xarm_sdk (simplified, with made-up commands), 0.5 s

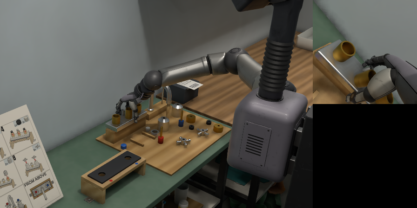R 610 -231 75, 0 0 -100, 99 -11 0, 65, tips 12 1 105, 20 78 105, 5 78 105, -8 34 56. Base. Camera -210 1127 928, 41 -79 -45, -87 -49 7
arm.set_servo_cartesian([609.5, -230.6, 75.2, -180.0, 0.1, 83.4])
arm.set_gripper_position(687)
arm.move_thumb(12.4, 0.6, 104.7)
arm.move_index(20.3, 78.1, 105.5)
arm.move_middle(5.3, 78.5, 105.2)
arm.move_ring(-8.5, 33.7, 55.7)
base.move(0.0, 0.0, 0.0)

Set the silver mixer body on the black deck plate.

arm.set_servo_cartesian([609.8, -230.9, 73.6, -180.0, 0.1, 83.4])
arm.set_gripper_position(597)
arm.move_thumb(12.4, 4.6, 104.7)
arm.move_index(20.3, 74.1, 105.4)
arm.move_middle(5.3, 73.5, 105.2)
arm.move_ring(-8.5, 33.7, 56.1)
base.move(-0.2, 0.1, 0.0)
